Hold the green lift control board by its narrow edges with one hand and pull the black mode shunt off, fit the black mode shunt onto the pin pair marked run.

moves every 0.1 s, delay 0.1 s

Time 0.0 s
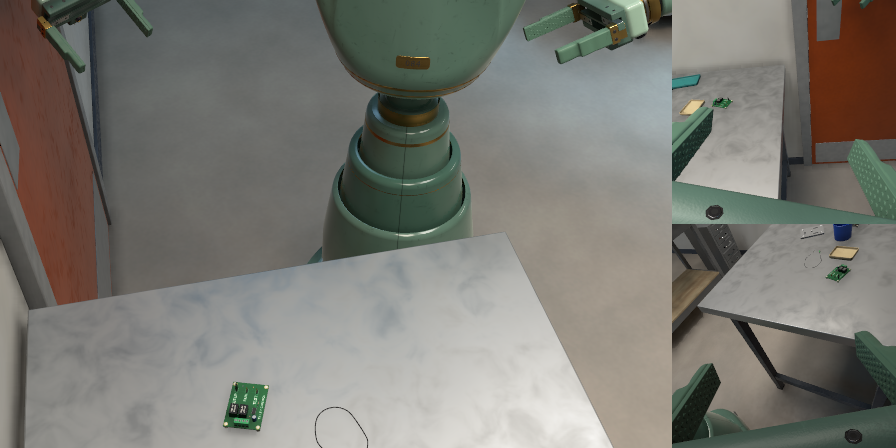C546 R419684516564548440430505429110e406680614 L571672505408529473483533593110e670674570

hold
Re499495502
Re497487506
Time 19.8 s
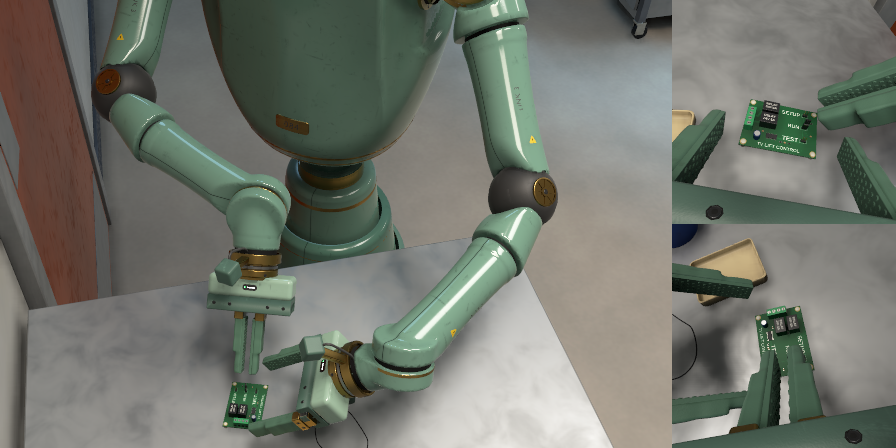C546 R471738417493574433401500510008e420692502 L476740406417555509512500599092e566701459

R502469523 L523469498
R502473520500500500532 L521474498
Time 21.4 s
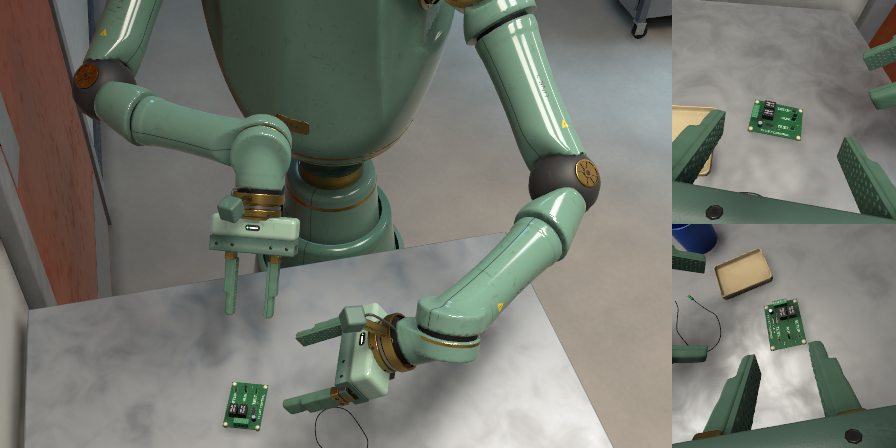C546 R472726426493574433401500510040e415692503 L486728405417555510512500599092e575696458

done
